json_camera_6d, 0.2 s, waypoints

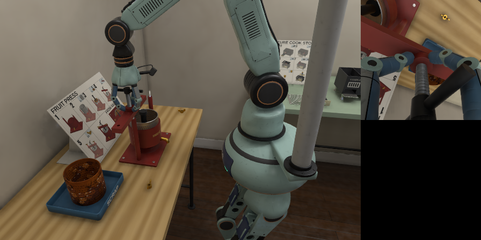R -173 -48 872, 2 86 51, -23 50 -83, 26, tips 0 -19 145, 18 10 145, -20 11 146. Base. Camera 1506, -2 -86 -51
{"arm": {"position": [-0.173, -0.048, 0.872], "rotation": [0.972, 0.101, -0.213, -0.235, 0.504, -0.831], "gripper": 0.026, "thumb": [0.000, -0.019, 0.145], "index": [0.018, 0.010, 0.145], "middle": [-0.020, 0.011, 0.146]}, "base": [0.000, 0.000, 0.000]}

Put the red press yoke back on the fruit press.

{"arm": {"position": [-0.169, -0.081, 0.913], "rotation": [0.958, 0.131, -0.255, -0.286, 0.497, -0.819], "gripper": 0.012, "thumb": [0.000, 0.007, 0.129], "index": [-0.018, -0.008, 0.117], "middle": [0.017, -0.010, 0.117]}, "base": [0.000, 0.000, 0.000]}
